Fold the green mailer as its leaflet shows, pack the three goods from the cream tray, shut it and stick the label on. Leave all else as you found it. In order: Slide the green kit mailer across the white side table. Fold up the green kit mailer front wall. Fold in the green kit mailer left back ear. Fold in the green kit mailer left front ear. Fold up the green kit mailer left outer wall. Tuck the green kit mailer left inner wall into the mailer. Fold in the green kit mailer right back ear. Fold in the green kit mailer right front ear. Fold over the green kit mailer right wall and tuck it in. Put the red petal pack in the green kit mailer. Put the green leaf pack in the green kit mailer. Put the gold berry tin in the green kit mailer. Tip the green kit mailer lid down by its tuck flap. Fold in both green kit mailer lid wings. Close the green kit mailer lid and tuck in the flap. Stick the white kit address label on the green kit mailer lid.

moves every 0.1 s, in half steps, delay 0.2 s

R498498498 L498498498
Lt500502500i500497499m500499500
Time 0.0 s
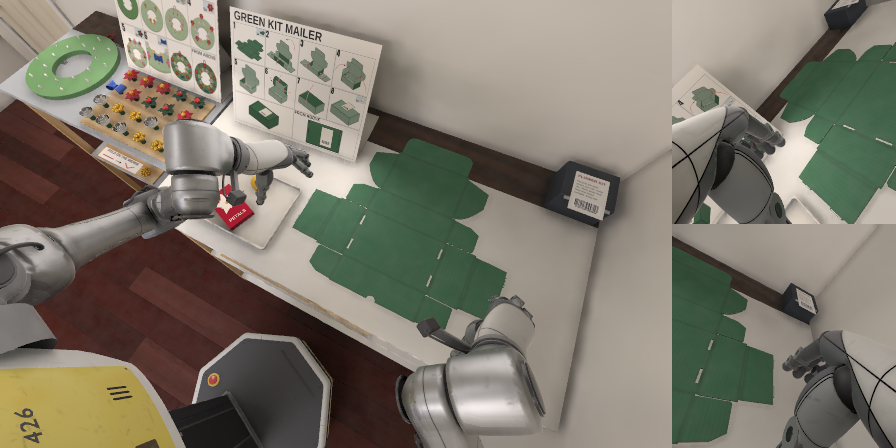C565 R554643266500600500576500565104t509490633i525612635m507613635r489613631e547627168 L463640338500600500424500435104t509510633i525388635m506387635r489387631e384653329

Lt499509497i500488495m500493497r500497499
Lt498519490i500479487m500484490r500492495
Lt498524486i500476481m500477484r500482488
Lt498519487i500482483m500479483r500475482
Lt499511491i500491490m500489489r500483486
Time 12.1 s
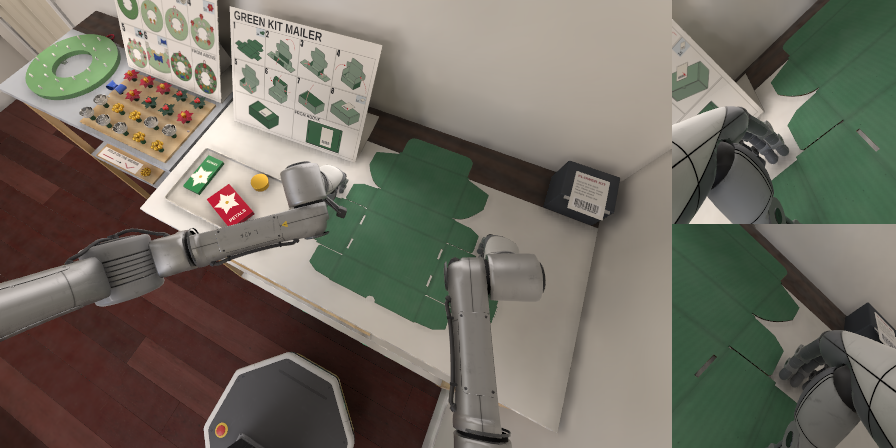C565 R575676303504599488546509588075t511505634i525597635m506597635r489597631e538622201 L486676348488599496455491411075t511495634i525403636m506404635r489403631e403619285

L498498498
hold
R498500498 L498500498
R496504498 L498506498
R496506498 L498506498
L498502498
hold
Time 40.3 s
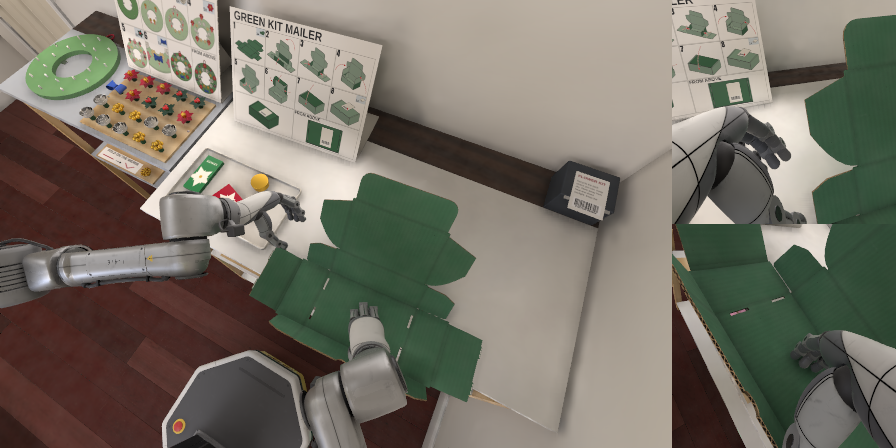C565 R504675256503596472496528596104t507473625i524629624m507626624r488630621e516609160 L465656318544586476463493407058t513486634i525412635m507412635r489412632e348622283

R518514494490468499500i501498501m499507502
R518514496488468499500
R518516498488470501500m500507501
R518516498488470501500i499500500m500507501
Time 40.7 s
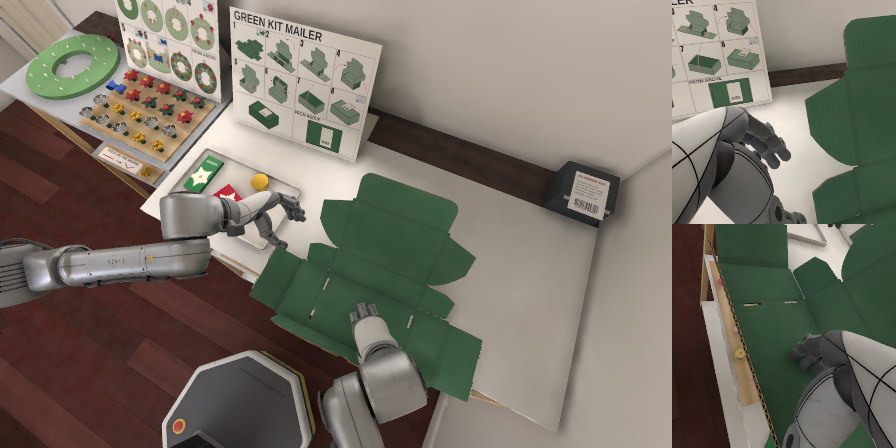C565 R509675256510596475472527592104t507473625i526628625m506627625r488630621e523602162 L465656318544586476463493407058t513486634i525412635m507412635r489412632e348622283

R514516497488478499500m500508500
R508518495490490499500m500508500
R501518494490496499500
R499516494m499508500
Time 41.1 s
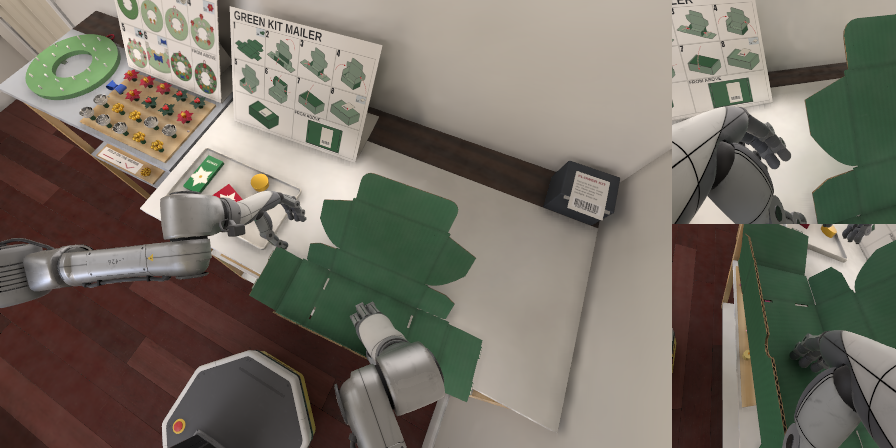C565 R512675257514596476459527587104t507473625i525628625m507627625r488630621e526598164 L465656319544586476463493407058t513486634i525412635m507412635r489412632e349622283

hold
hold
Rm500508500
L500500502
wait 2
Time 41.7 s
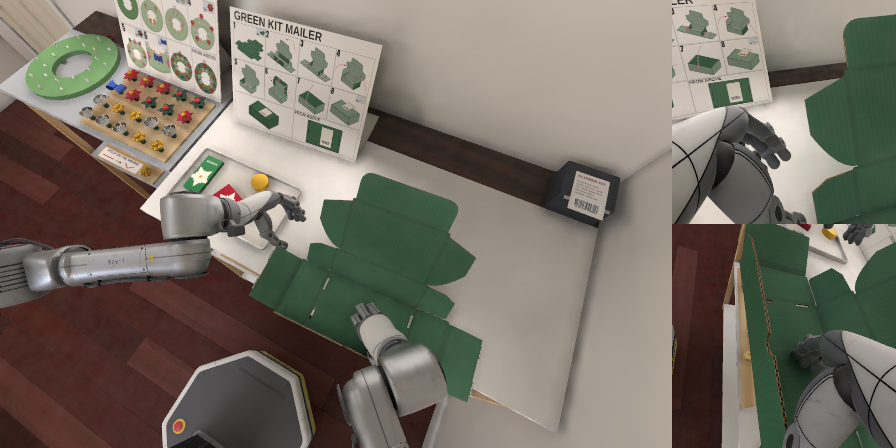C565 R512675256513596477458527587104t507473625i525628625m507628625r488630621e527598164 L465656319544586476464493407058t513486634i525412635m507412635r489412632e348623283

Rm499509499 L502504500
L517524490e516504495
L532546479e531508483
L540554474
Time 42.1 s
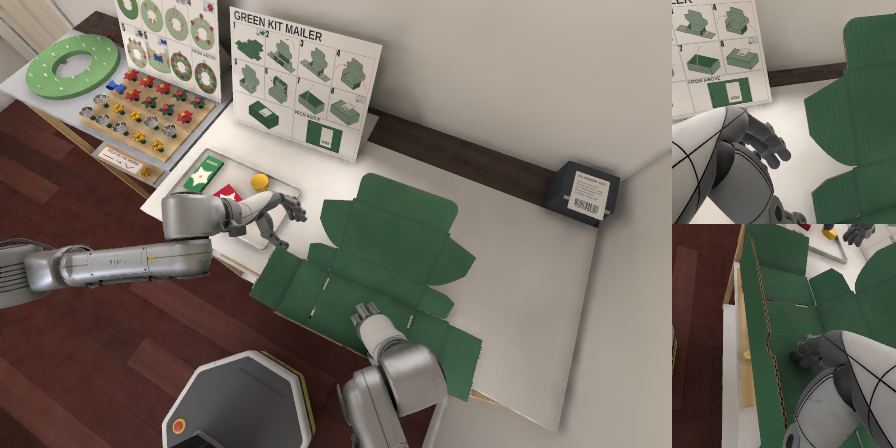C565 R512675256513596477458527587104t507473625i525628625m506628625r488630621e527598164 L467658318544586476463493407058t513486634i525412635m507412635r489412632e350623283

L535550471
L514532461500498500500
Rm499509499 L494512452500494500500
L483502447500492500500
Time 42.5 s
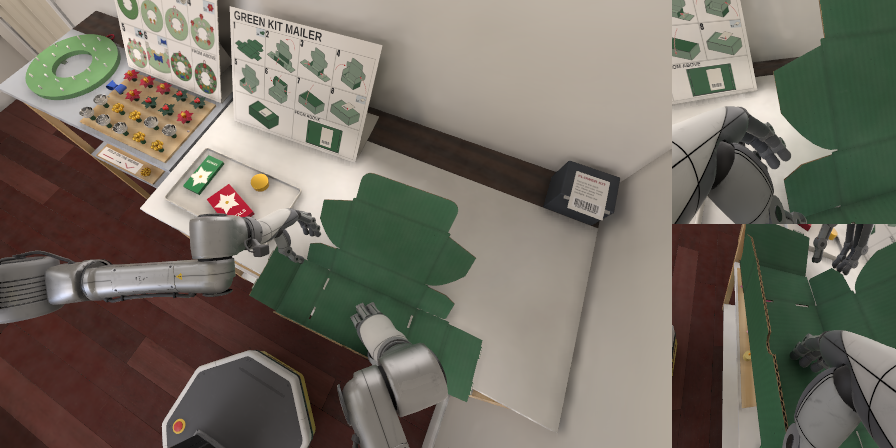C565 R512675256513596477458526587104t507473625i525628625m507628625r488630621e527598164 L474668312544587476463493407058t513486634i525412635m507412635r489412632e356625278

L485500443500492500500i500501500e486522457
L493502442500490500500e494520456
L501504442500490500500i500503500
L509502443500492500500
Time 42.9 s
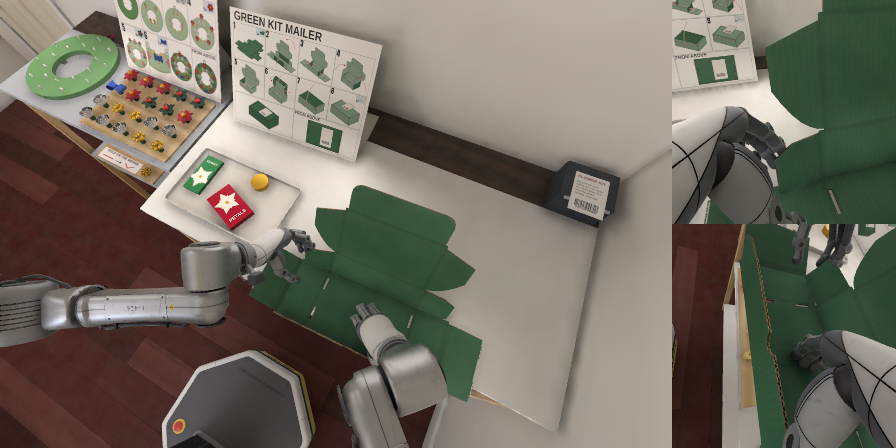C565 R512675256513596477458527587104t507473625i525628625m506628625r488630621e527598164 L471668301545587479469493405058t513486634i525410635m507412635r489412632e354629269

Rm499510499 L515502446
L528502457i500503500
L541502468i500504500
L548502476e545494492
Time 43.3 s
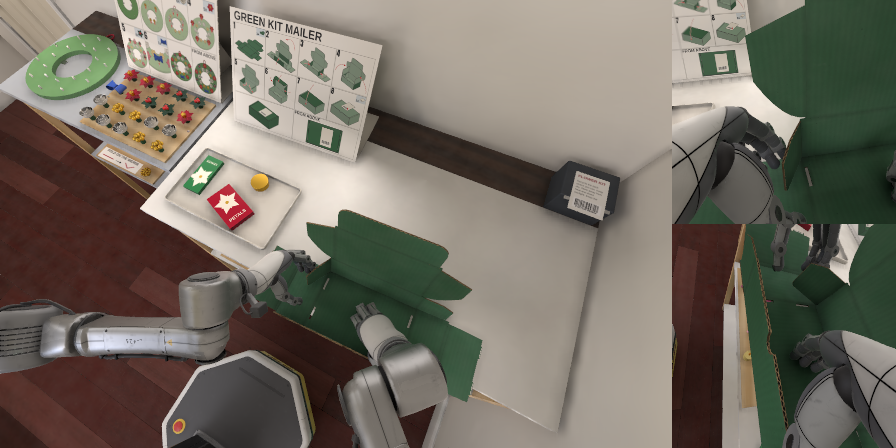C565 R512675256513596477458527587104t507473625i525628625m506629625r488630621e527598164 L473669289546587482474493404058t513486634i525411635m507412635r489412632e356633259

L548502478e546492496
L546502480e544490496
L543502484i501500500e539488507
L525500492i501499500e523492510
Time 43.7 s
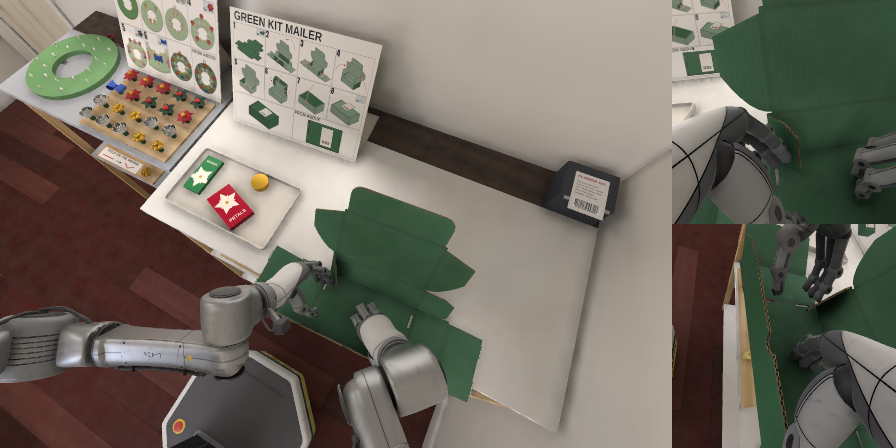C565 R512675256513596477458526587104t507473625i525628625m507629625r488630621e527598164 L483669283546587481474493404056t513486634i524415635m507412635r489412632e365632256

L506494497e505496510
Rm499510499 L488466505i500498500e490496523
L475440508e480496528
L456440504500496500500i500498500e469504513
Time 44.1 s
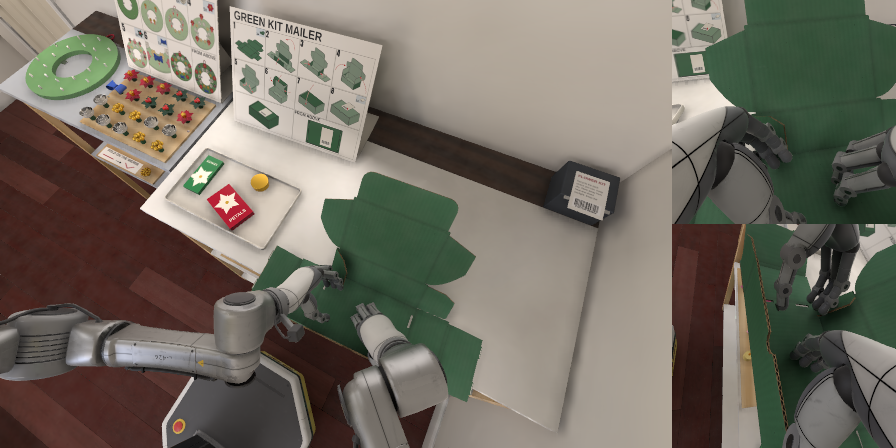C565 R512675256513596477458526587104t507473625i525628625m507629625r488630621e527598164 L488668282546587481474493404056t513486634i525415635m507412635r489412632e370630257

L441456495500492500500
L424476485498488500500
Rm499510498 L413492476498484500500
L417508475500482502500e438518457
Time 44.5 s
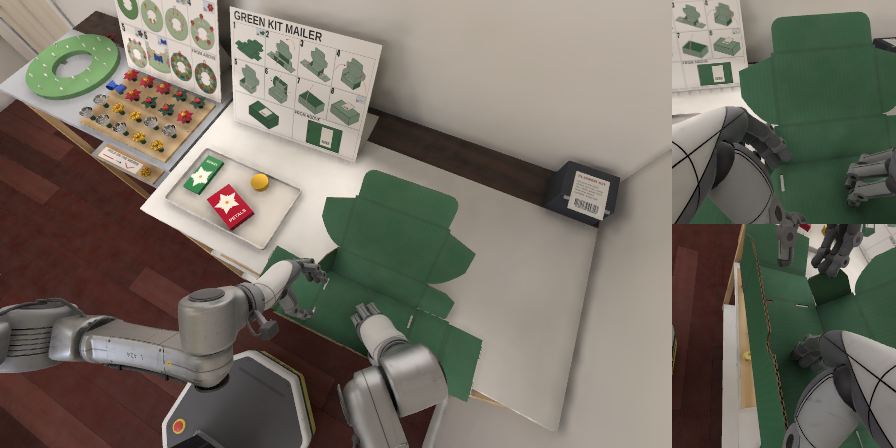C565 R512675256513596477458526587104t507473625i525628625m507628625r488630621e527598164 L478657282547586483478494403057t513486634i525413635m507412635r489412632e363631260

Rm499510498 L430522480500486502500
L455544488500490502500
L480560498500492502500
L501552514500492502500
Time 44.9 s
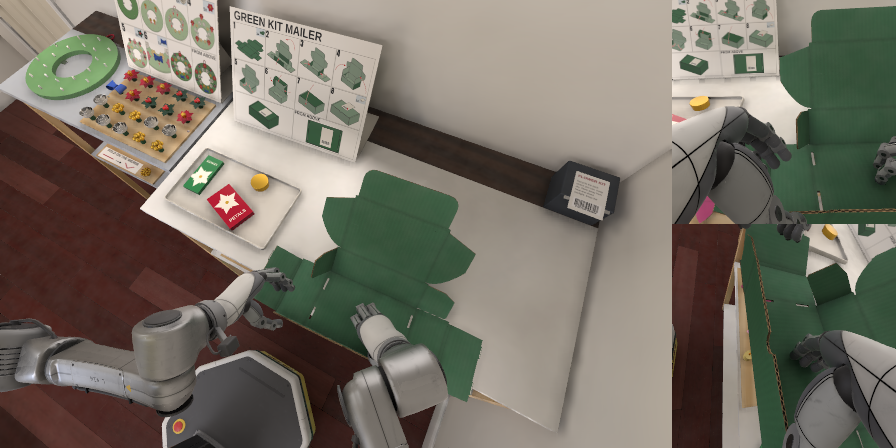C565 R512675256513596477458527587104t507473625i525628625m506629625r488630621e527598164 L462660277549587489489493401057t513486634i525413635m507412635r489412632e350635252

L511532531500492500500e515498511
L518516543498492500500e526496520
L524506546500492500500e536494519
L536500537500494500500e544492516
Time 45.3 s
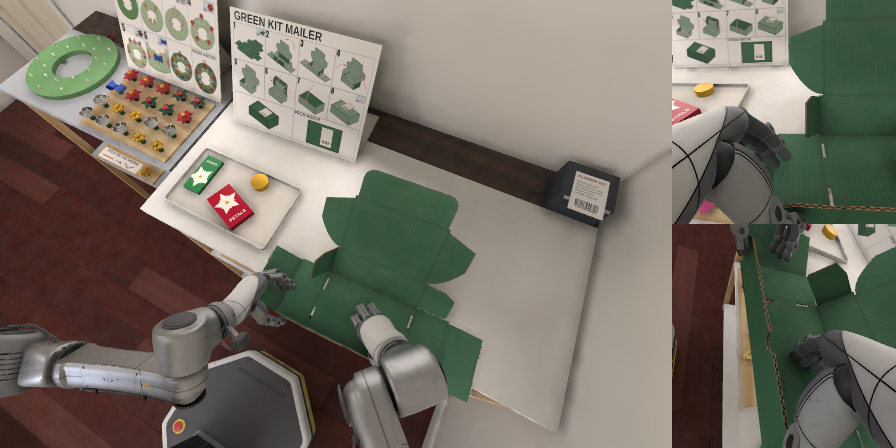C565 R512675256513596477458526587104t507473625i525628625m506629625r488630621e527598164 L463669281549587492494494400058t512487634i525413635m507412635r489412632e349636249

L542500522500496500500e547492514
L549500504500500500500t501497500
L551498489500506500500
L551498483502508500500t501497500
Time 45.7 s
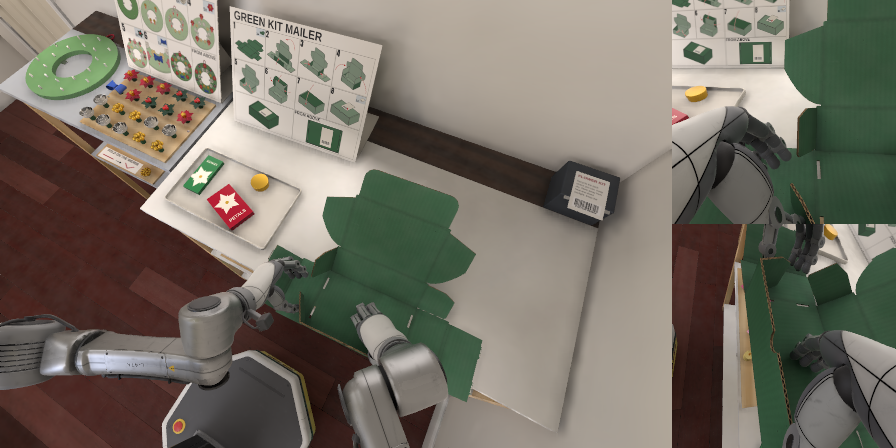C565 R512675256513596477458526587104t507473625i525628625m506629624r488630621e527598164 L472670287549587492498493400059t512488634i525412635m507412635r489412632e360634253

Rm500509499 L549500482502506500500e538486517
L546502480500504498500e537482533
Rm500508500 L541502484498504498500e533482533
L523502490t500501500e522488520
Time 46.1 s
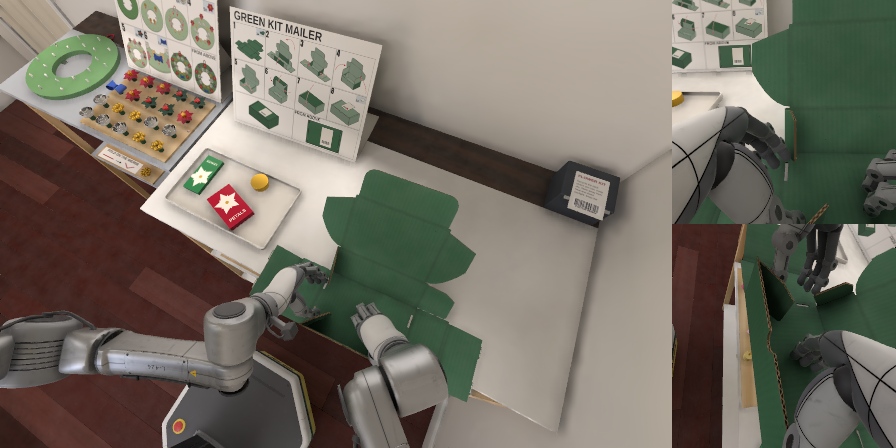C565 R512675256513596477458526587104t507473625i525628625m506630624r488630621e527598164 L482670284548587491493494400055t513484634i525412635m507412635r489412632e367632255

L506494497t500502500i499500500e505494514
L488470505500504500500e488494527
L477444512500508500500t500502500e477494536
L464438519500510500500t500502500e465496539
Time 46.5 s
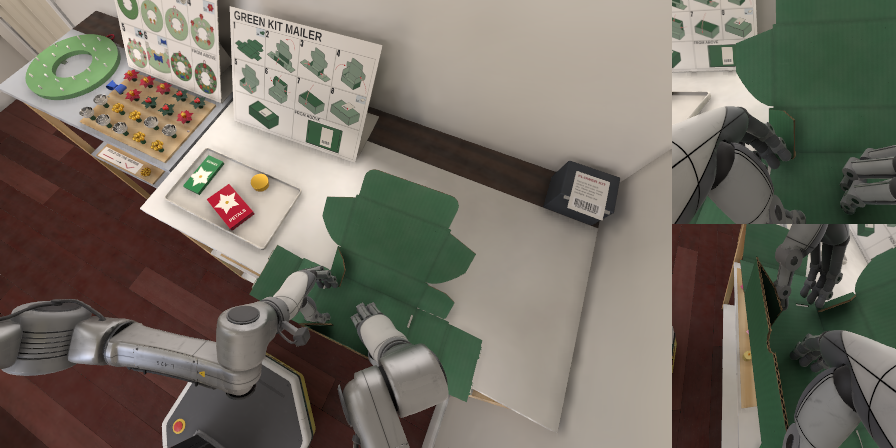C565 R512675256513596477458526587104t507473625i525628625m507630625r488630621e527598164 L486669282548587490491493401056t513484634i524412635m507412635r489412632e371629260

Rm499507500 L454444528500512500500i501500500e453496540
L439460540500514500500e436496544
L426474549500518498500t500502500i500499500m500499500r500498500e416492550
L423486559501520494500t499505500i500495500m500495500r500495500e404486553
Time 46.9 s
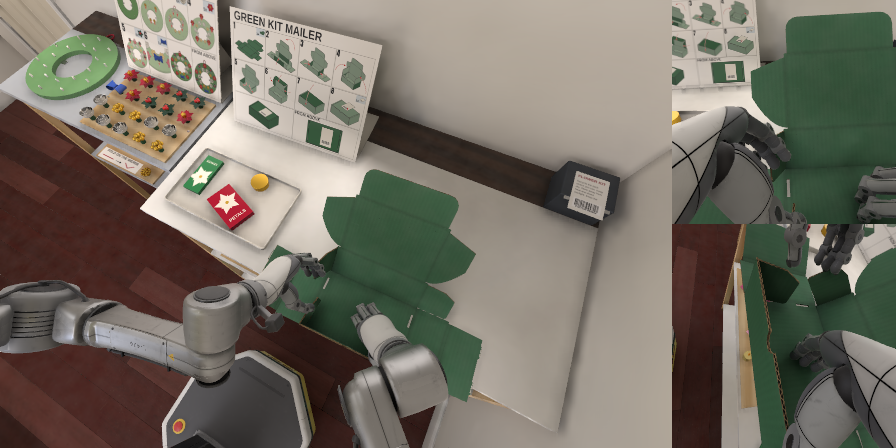C565 R512675256513597477458526587104t507473625i525628625m507629625r488630621e527598163 L478657286548587486483493402057t513486634i525412635m507412635r489412632e364628268

Rm499507499 L432494568503522488500t499508500i500492500m500492500r500491500e402478551
L445504579504522482500t498510500i500490500m500490500r500490500e404472547
L454512587506524475500
L458516590505526471500
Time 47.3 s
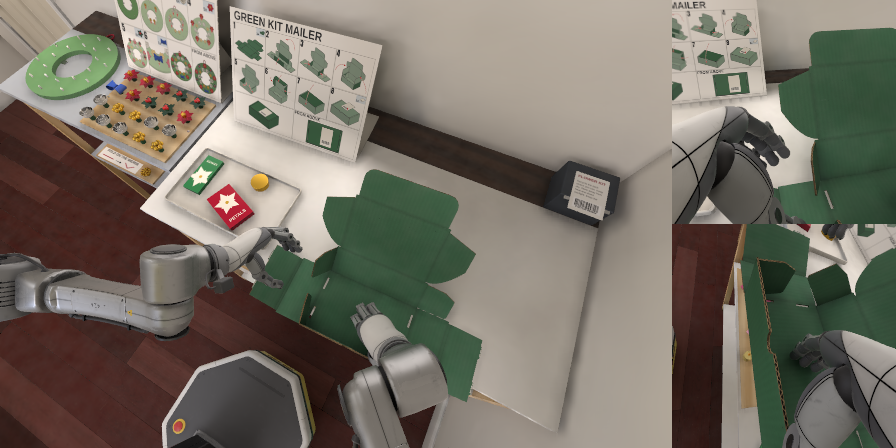C565 R512675256513596477458526587104t507473625i525628625m506629625r488630621e527598163 L463654299551584480468497405070t512492634i525406636m507406635r489405632e345625279

L460518588505526469500
L467528575503520466500
L477542556500516460500
Rm500507500 L487560533496510456500
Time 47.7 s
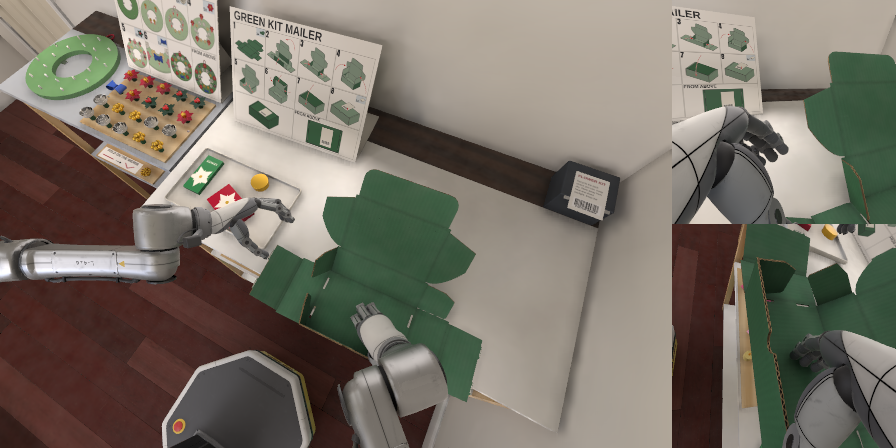C565 R512675256513596477458526587104t507473625i525628625m506629625r488630621e527598163 L456657318562573473452509413081t511498634i525401635m507401635r489400632e328618287

L495566514494506458500
L498546504495502472500
hold
R498516496m500506500
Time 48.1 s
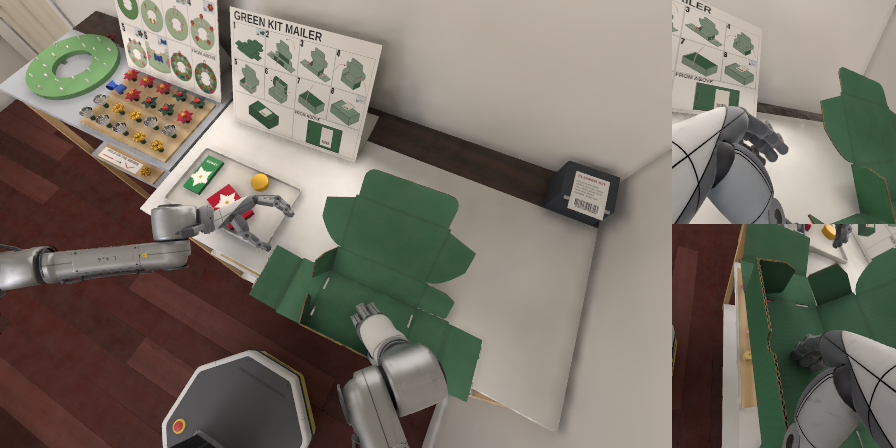C565 R512675256513596477458526587104t507473625i525628625m506629625r488630621e527598163 L454668324578552465449521417081t511498634i525401635m507401635r489400632e328622282

hold
L502504500i500499500m500499500r500499500
L517516492498500498500
L535528485497502494500
